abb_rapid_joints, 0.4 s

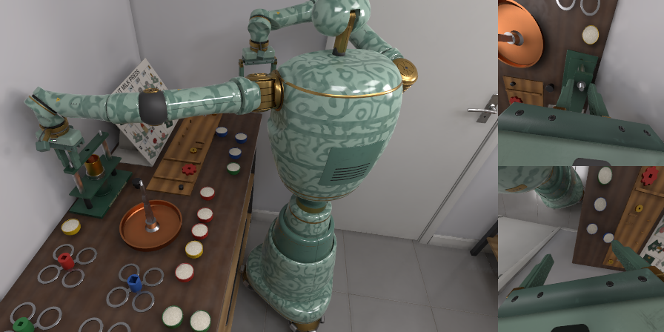R joints 123 -16 -95 81 -91 99 -116, 313 160 314, 0 -1 -100, 0 100 -1, 110. L joints 74 108 -83 44 136 -104 -59, 87 819 217, 0 0 -100, 46 89 0, 27. Torso joints 382. Base. Camera -765 526 892, 71 -23 -67, -28 -96 4
T_ROB_R: MoveAbsJ [123.4,-16.2,-95.2,81.4,-90.9,98.9,-116.1], vmax, fine, tool0;
T_ROB_R: g_MoveTo 110.0;
T_ROB_L: MoveAbsJ [74.4,108.0,-83.2,43.7,136.2,-103.6,-59.1], vmax, fine, tool0;
T_ROB_L: g_MoveTo 27.2;
Set_torso [382.2];
Set_base [0.0,0.0,0.0];

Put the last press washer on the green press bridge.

T_ROB_L: MoveAbsJ [72.4,109.7,-78.9,48.0,136.1,-106.1,-54.8], vmax, fine, tool0;
Set_base [0.1,-0.1,0.0];
